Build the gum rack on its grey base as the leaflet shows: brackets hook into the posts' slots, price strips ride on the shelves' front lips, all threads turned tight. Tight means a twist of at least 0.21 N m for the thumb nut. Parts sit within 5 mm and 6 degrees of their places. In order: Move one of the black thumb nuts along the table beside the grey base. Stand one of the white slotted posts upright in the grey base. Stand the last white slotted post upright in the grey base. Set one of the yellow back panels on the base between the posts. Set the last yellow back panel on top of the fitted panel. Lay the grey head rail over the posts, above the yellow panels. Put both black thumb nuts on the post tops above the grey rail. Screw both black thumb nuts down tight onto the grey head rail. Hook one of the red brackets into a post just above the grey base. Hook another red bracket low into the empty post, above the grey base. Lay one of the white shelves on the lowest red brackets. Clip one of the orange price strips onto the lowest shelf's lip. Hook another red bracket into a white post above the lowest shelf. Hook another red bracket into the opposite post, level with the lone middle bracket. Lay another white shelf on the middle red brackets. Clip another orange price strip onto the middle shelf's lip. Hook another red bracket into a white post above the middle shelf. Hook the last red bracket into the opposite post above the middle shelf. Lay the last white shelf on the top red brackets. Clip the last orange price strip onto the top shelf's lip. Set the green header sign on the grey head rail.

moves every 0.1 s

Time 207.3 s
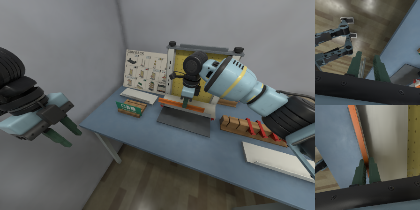C544 R534593345499600502536498593008e589555293 L437574289522597492521504598028e365550256 E500543

R501502501
R501497500
R500493500500500500500
R499490499
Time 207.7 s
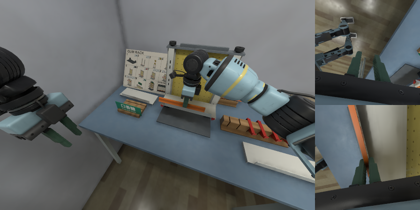C545 R534591345500600502536498593008e589554292 L437574288522597491521504598028e365550255 E500543

R499490499
hold
hold
R500500500
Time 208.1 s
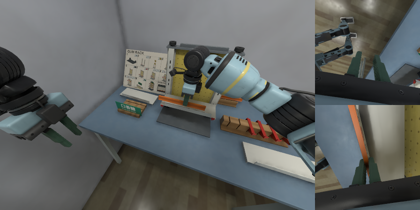C545 R534589345499600502536498593008e589553292 L437574289522597491521504598028e365550255 E500543

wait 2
R503500499
R506501497
R509502496
R510502496
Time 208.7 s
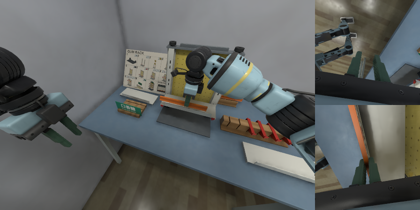C545 R536589344500600502536498593008e591554292 L437574289522597491521504598028e365550255 E500543

R510501496e511497496
R510501496e510499496
R510501496e509501496
R509504496499501500500
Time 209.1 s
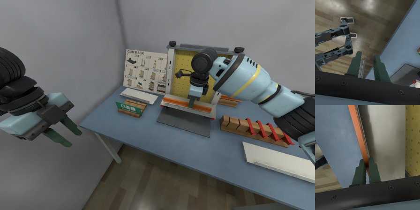C545 R540590342499600502536498593008e596554290 L437575289522597491521504598028e365550255 E500543

R506506498
R503509499
R501510500
R501510501
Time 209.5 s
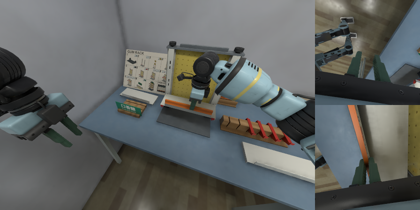C545 R542593341499600502537499593008e597556289 L437575289522597491521504598028e365550255 E500543

R501510503
R501513504
R501516504
R502519503
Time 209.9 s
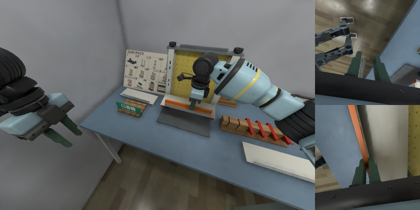C544 R542593342499600502536499593008e597556290 L437575289522597492521504598028e365550256 E500543

R502522503
R502524504500500499500
hold
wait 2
R502520503
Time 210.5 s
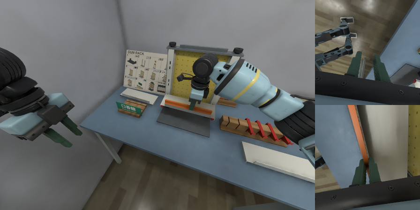C544 R542594343499600502536498593008e597556290 L437575289522597492521503598028e365550257 E500543

R502516503
R501511502
R501506501500500500500
R501501500
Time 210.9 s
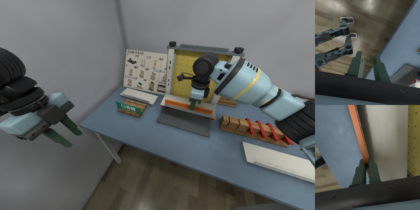C544 R542593342500600502536498593008e597556289 L437575289522597492521504598028e365550256 E500543

R500496500
R500493499
R499492499
R499495499
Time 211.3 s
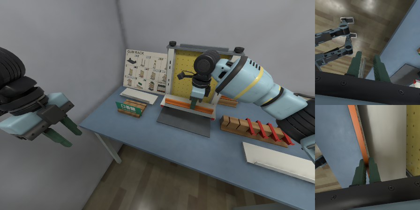C545 R542591341499600502536498593008e597555289 L437575289522597491521504598028e365550255 E500543

R500498500
hold
hold
R501501500500499501500
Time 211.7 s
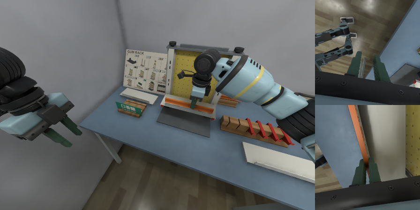C545 R542590341499600502536498593008e597555289 L437575289522597491521504598028e365550255 E500543

R502502501500498501500
R502506501500498501500
R501509501
R501510501
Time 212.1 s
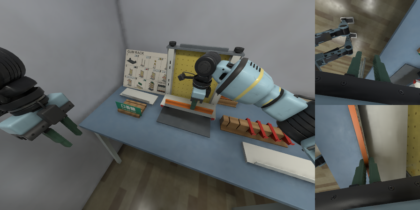C545 R543593342498600502534499594008e598556289 L437575289522597491521504598028e365550255 E500543

R501509502501500500500
R501510503
R502513504
R501510503
